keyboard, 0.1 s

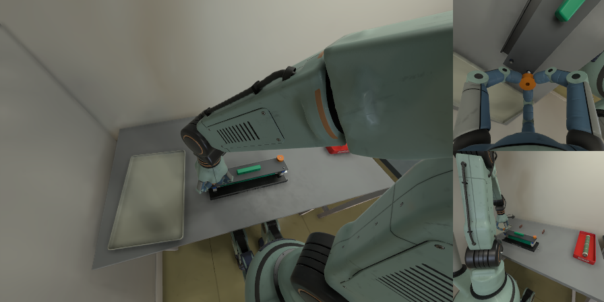R -45 488 202, 0 100 0, 35 0 -94, 21, tips 0 -20 131, 15 9 132, -16 8 132. Base. Head -14 56. Camera 591, 0 83 56, 100 0 0

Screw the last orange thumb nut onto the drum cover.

> f3 s1 x15
